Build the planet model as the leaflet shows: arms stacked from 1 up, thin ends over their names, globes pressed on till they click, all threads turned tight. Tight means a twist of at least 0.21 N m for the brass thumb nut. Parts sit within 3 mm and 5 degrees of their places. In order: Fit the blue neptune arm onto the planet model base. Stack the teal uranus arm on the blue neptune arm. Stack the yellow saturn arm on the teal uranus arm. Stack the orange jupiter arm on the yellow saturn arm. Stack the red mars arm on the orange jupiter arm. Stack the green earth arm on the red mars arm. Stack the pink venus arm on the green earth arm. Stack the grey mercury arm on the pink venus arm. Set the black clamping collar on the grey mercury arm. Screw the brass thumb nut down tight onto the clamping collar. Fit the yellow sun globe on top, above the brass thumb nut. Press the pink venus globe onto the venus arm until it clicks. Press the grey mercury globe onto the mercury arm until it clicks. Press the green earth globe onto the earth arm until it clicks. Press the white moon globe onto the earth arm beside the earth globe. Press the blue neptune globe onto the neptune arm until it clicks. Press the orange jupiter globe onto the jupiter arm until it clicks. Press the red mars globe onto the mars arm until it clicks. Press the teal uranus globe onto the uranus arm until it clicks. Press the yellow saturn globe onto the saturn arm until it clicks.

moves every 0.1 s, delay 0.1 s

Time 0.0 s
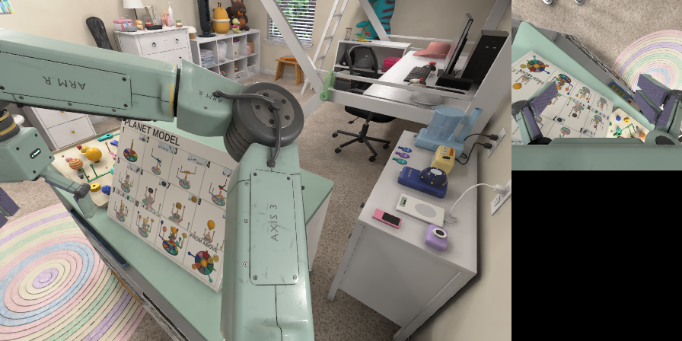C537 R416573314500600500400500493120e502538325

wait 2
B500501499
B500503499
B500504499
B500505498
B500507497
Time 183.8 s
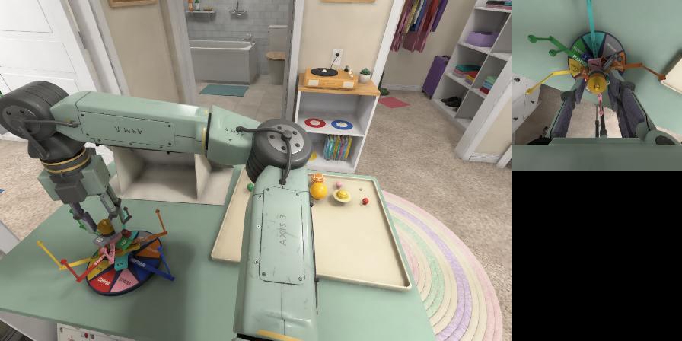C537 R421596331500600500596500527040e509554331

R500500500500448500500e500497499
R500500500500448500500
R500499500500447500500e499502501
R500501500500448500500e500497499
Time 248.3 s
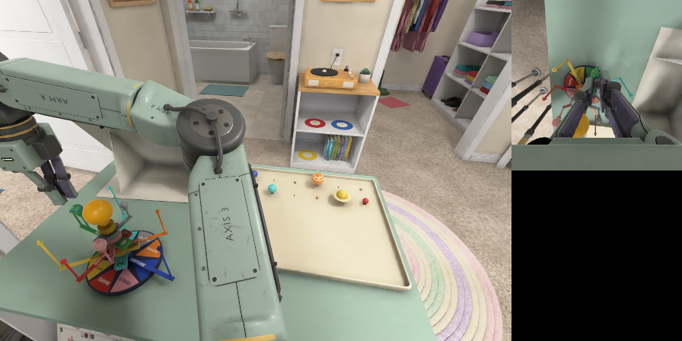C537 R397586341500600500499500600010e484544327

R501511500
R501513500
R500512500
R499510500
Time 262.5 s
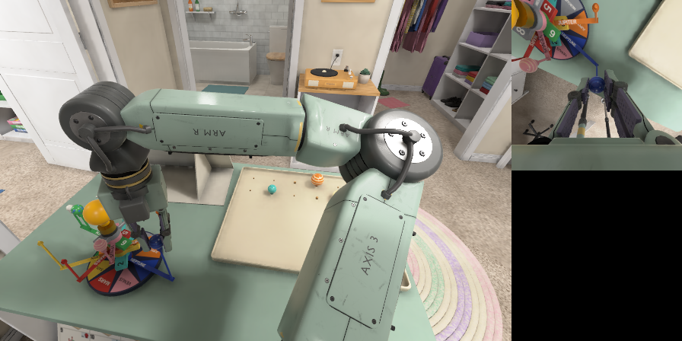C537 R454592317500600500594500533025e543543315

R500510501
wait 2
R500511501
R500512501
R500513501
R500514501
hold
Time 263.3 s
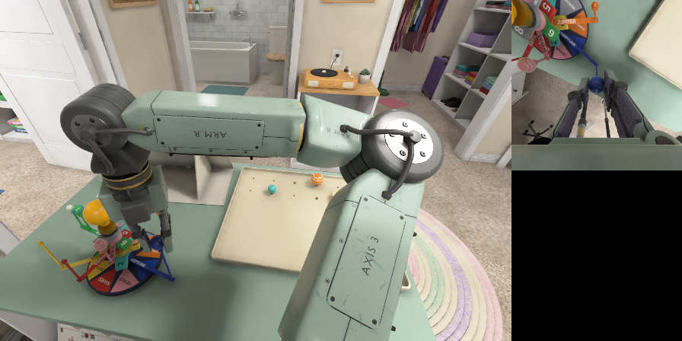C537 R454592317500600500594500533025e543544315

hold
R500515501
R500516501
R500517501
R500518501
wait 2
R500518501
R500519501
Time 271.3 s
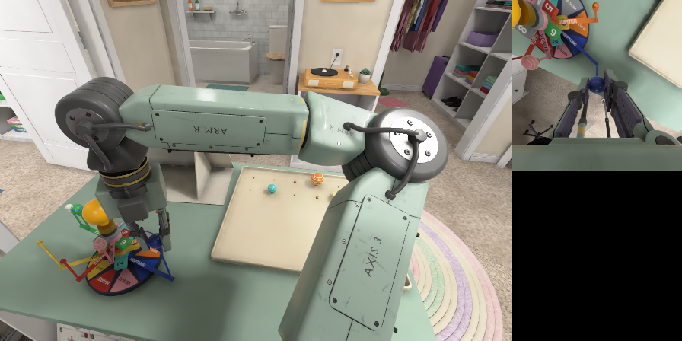C537 R454590316499600501594500533025e544542314

R498503498
R497503499
R497504500
R496504501
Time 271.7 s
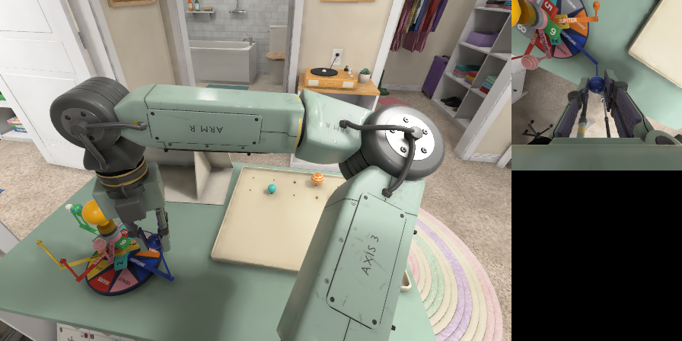C537 R453590316501600500594499533025e542542314

R496503502
R497503503
R499503504
R501503503
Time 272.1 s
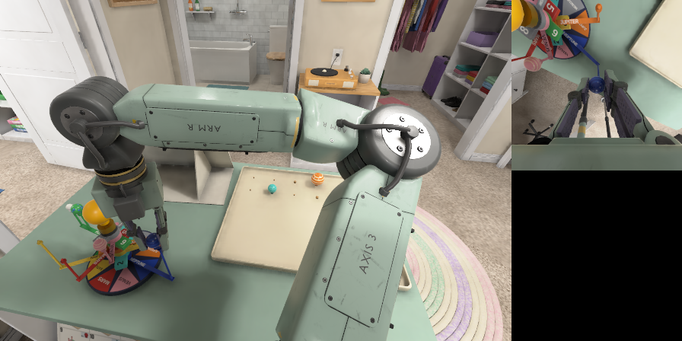C537 R453590317501600500594500533025e542542315

R501503503
R500503501
hold
hold
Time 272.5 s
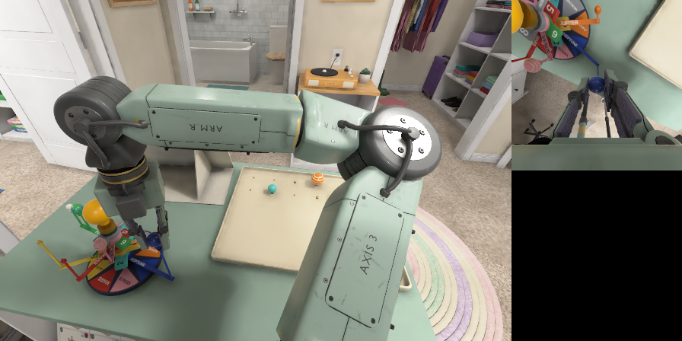C537 R453590317500600500594500533025e542542315

hold
R500503500
R501503500
R502503501
R504503502
R504503501
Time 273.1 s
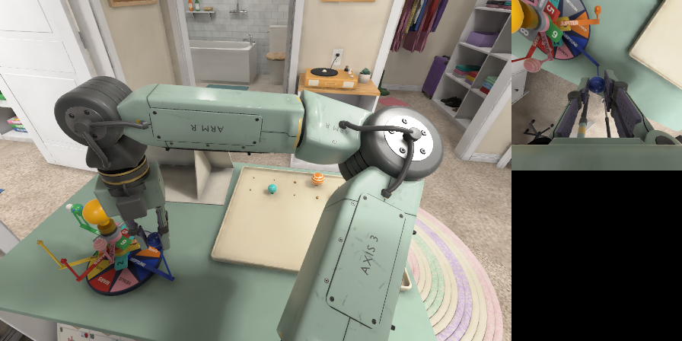C537 R453590317500600500594500533025e543542315

R503503500
R501503500
R500503500
hold
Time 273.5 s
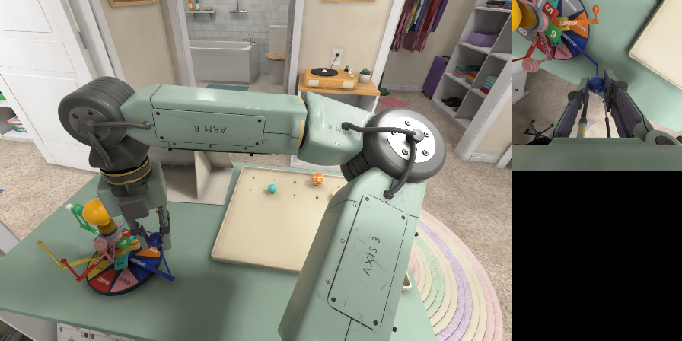C537 R454590317500600500594500533025e543543314

hold
R500502500
R500503500
R500504500
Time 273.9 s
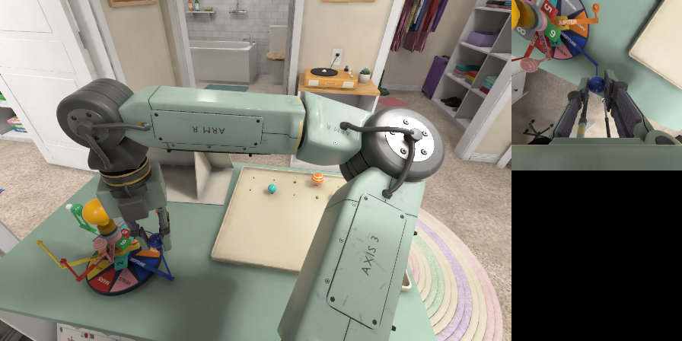C537 R454591317500600500594500533025e543542315

R500505501
R501506501
R501506500
R500506500
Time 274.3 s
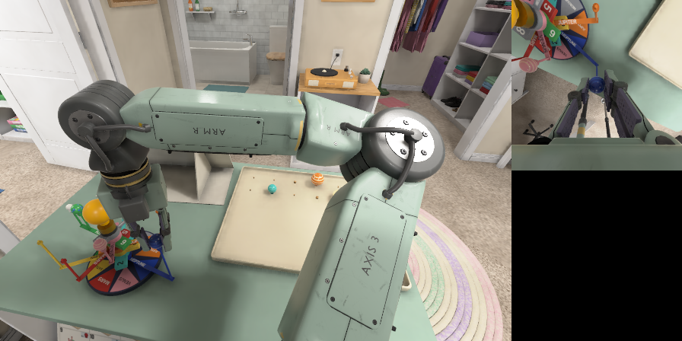C537 R454591317500600500594500533025e543543315

R500507500
hold
R500508501
hold
R500506500
R500505500
R500504500
R500503500
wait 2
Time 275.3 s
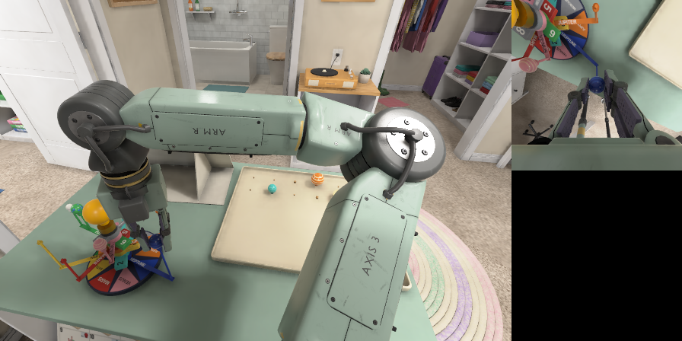C537 R454591317500600500594500533025e543542314

R501503500
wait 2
R500503500
R501503501
R501503500
hold
R501504499
R500503499
hold
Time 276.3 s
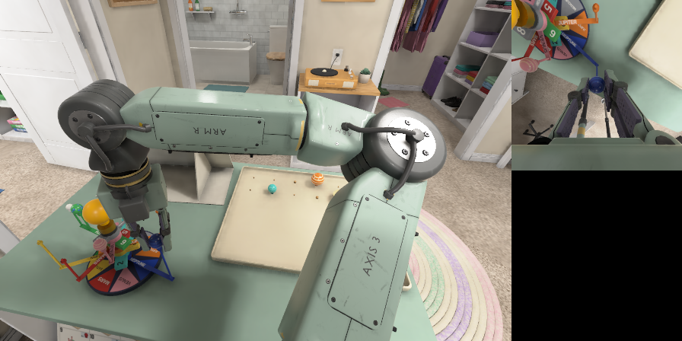C537 R454591317500600500594500533025e543543314

R499503500
hold
hold
R500503501
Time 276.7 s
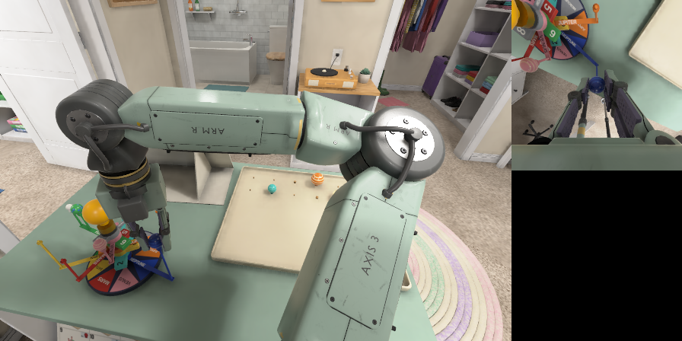C537 R453591317500600500594500533025e543542314

R500503502
hold
R501503501
R502503501
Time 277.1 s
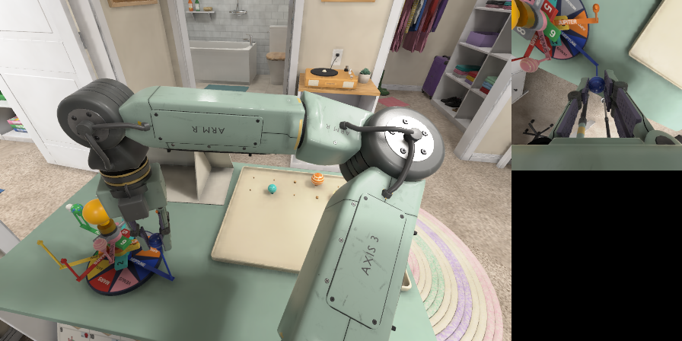C537 R454591317500600500594500533025e543542315

hold
R502503501
R503503500
R503503499
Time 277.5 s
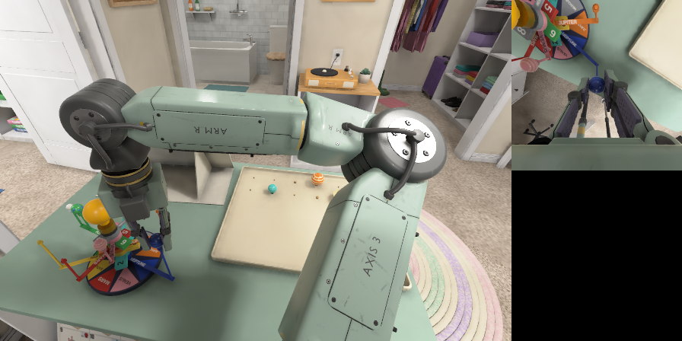C537 R454591317499600500594501533025e544543314

R502503498
hold
R502503498
R501503497
